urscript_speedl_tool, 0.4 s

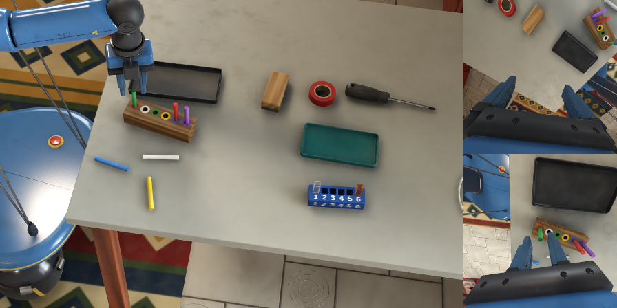R -166 1319 1063, 0 100 0, 98 0 17, 33. L 52 1153 1267, 2 100 -1, -96 1 -28, 94. Camera 1424, 3 83 56, 100 -4 0

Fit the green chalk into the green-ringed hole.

speedl(in_tool([-0.001, 0.001, 0.101, 0.00, 0.00, 0.00]), a=5) # right
rq_move(236) # right
speedl(in_tool([0.000, 0.000, 0.000, 0.00, 0.00, 0.00]), a=5) # left
rq_move(0) # left
